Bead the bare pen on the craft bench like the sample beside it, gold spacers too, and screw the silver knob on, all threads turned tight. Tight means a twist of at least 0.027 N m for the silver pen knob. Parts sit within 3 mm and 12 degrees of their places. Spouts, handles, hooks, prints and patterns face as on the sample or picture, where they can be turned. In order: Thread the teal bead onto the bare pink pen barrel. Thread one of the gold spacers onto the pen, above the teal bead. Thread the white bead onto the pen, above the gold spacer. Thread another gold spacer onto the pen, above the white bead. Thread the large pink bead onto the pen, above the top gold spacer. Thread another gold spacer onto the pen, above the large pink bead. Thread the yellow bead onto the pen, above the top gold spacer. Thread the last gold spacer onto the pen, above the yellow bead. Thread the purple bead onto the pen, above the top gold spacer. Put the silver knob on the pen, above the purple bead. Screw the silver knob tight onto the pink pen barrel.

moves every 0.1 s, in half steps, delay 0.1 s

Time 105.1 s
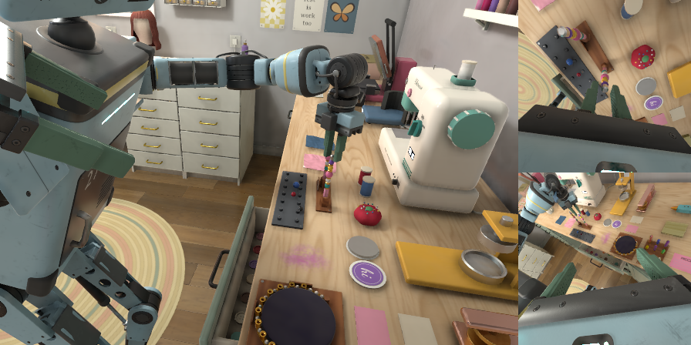C530 R466532320562562549550517415110e416562252 L550597433500600500567500426024e490556480

L502500500498394500500
L502500502500392502500
L500500500500394502500
L500500500500396502500
L500500500500408500500
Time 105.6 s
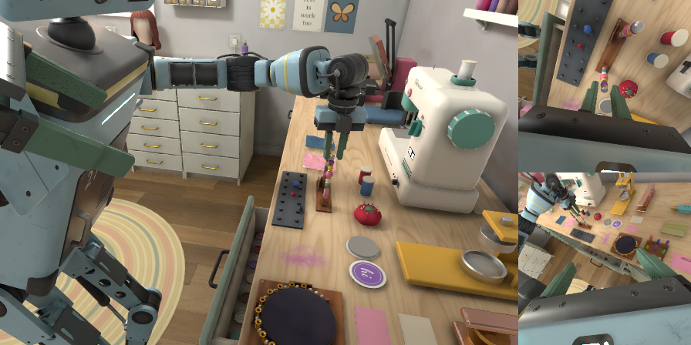C530 R466532320562562549550517415110e416562252 L550597433500600500599501517024e490557479

L500500500500428500500
L500500500500458500500
hold
hold
L500500500500502500496
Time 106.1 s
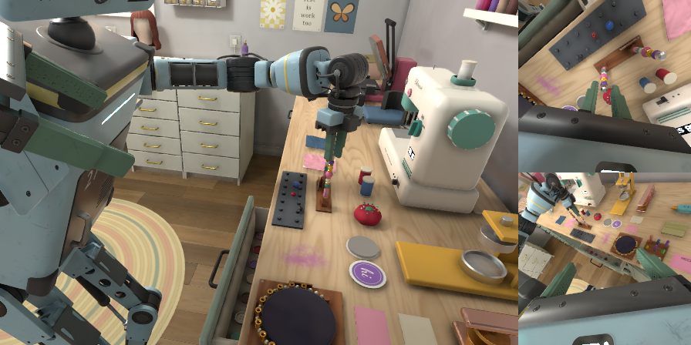C530 R466532320562562549550517415110e416562252 L550597433500600500582500558024e490557479

hold
hold
L500500500500500500496
hold
L500500500500500500496
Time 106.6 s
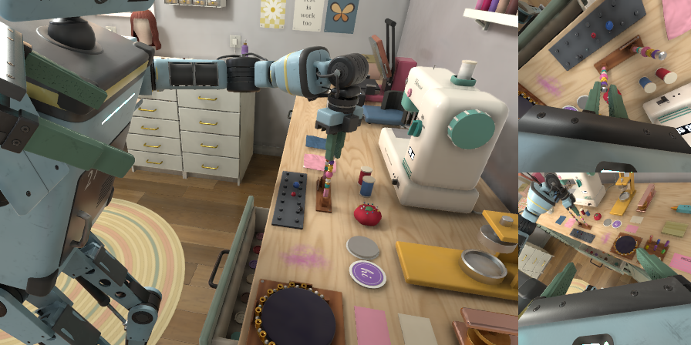C530 R466532320562562549550517415110e416562252 L550597433500600500582501557016e490557479

hold
L500500500500500500497
hold
hold
L500500500500504500500
L500500500500528500500
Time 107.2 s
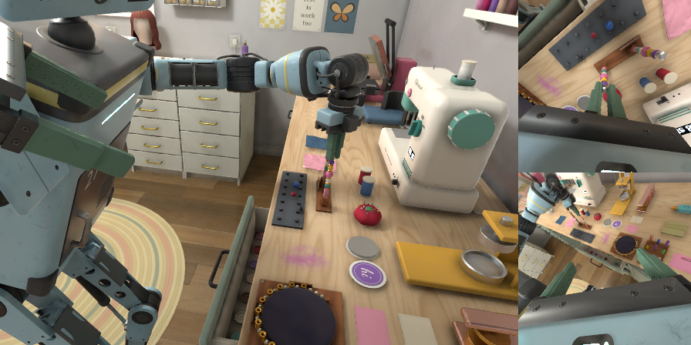C530 R466532320562562549550517415110e416562252 L550597433500600500582501557011e490557479

L500500500500556500500
L500500500500580500500
L500500500500596500500
L498500500500602500500
L498500500500604500500
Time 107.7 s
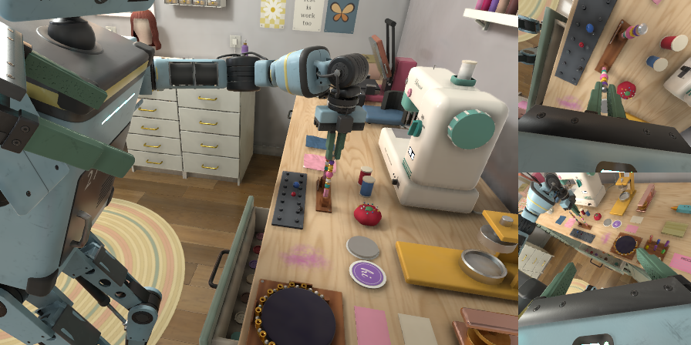C530 R466532320562562549550517415110e416562252 L550597433500600500600500504011e490557479

L500500500500606500500
L500500500500606498500
L500500500500604498500
L500500502502604500500
L500500500502604500500
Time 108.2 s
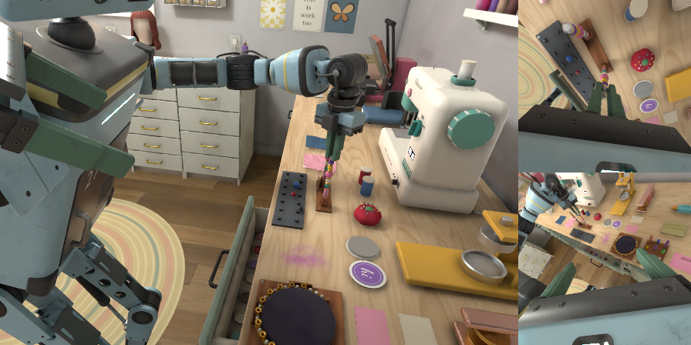C530 R466532320562562549550517415110e416562252 L550597433500600499558499418011e490556480

L500500500500604500500
L498500502500604500500
L498500502500602498500
L500500500500590498500
L500500500502570500500
